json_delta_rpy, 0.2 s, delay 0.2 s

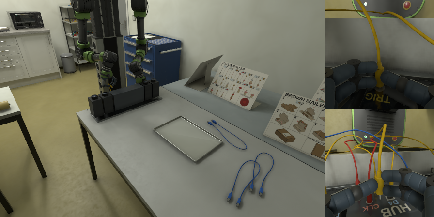R 280 -173 864, -15 26 -95, -12 95 28, 4, tips 0 -11 128, 12 11 130, -12 11 130. L 315 60 759, 5 -17 -98, 4 98 -17, 3, tips 0 10 127, 12 -11 131, -12 -10 130. Base. Camera 1581 -669 1479, -68 52 -51, 60 80 3

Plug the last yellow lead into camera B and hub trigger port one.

{"right": {"grip": 0.00}, "left": {"position": {"x": 0.9, "y": 0.1, "z": 0.1}, "grip": 0.00, "thumb": {"thumb_x": 0.0, "thumb_y": 3.0, "thumb_z": 2.0}, "index": {"index_x": 0.0, "index_y": -1.6, "index_z": 1.0}, "middle": {"middle_x": 0.0, "middle_y": -2.5, "middle_z": 1.0}}}
